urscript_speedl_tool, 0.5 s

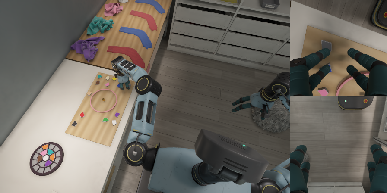R 506 701 338, 0 100 0, -96 0 28, 112, tips 19 -66 131, 19 66 131, -19 66 131, -19 -66 131. L -114 940 637, 9 100 -1, 4 -1 -100, 30, tips 19 23 131, 19 -23 131, -19 -24 131, -19 24 131. Base. Camera 1791, 2 86 50, 100 -2 0

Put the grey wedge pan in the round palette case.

speedl(in_tool([0.000, 0.000, 0.000, 0.00, 0.00, 0.00]), a=5) # right
rq_move(0) # right
set_thumb([0.000, 0.000, 0.000]) # right
set_index([0.000, 0.000, 0.000]) # right
set_middle([0.000, 0.000, 0.000]) # right
set_ring([0.000, 0.000, 0.000]) # right
speedl(in_tool([0.037, -0.035, 0.048, 0.00, 0.01, 0.03]), a=5) # left
rq_move(184) # left
set_thumb([0.000, 0.000, 0.000]) # left
set_index([0.000, 0.000, 0.000]) # left
set_middle([0.000, 0.000, 0.000]) # left
set_ring([0.000, 0.000, 0.000]) # left
set_base([0.000, 0.000, 0.000])
